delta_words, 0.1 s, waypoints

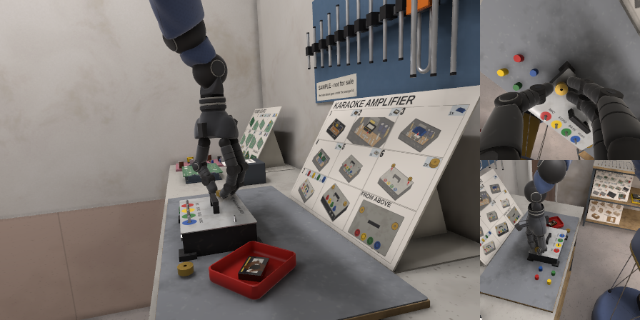R -59 167 677, 0 100 0, 81 0 -58, 24, tips 0 -24 176, 15 22 178, -15 23 178. Base. Camera 252, -1 16 99, 100 7 0

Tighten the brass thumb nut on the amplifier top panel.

R left 1 near 1 ccw 24 close 1t500501500i500498500m500497500 B500500500
